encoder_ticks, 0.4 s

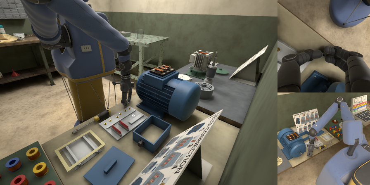R joints 117 12 -123 128 -54 6 69, 526 20 6, -1 0 -100, -66 75 0, 5, tips 0 -16 159, 15 9 159, -15 15 160. Torso joints 506. Camera 1155 -418 534, -65 57 -51, 65 76 2
3376,2189,651,3508,1435,2113,2830,5,0,-16,159,15,9,159,-15,15,160,506

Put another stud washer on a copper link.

3427,2209,674,3523,1428,2166,2809,0,0,-13,158,15,9,159,-15,11,158,507
